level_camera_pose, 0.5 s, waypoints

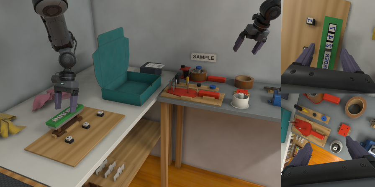R 497 323 1138, -25 91 32, 97 21 15, 94. L -343 487 903, -14 95 -30, -91 0 42, 72. Base. Camera 593, -2 43 90, 100 4 0
R624581534475591532597521515094 L414622476486595470409500542072 B500500500

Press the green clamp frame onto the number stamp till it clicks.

L421601471487595470409501542094
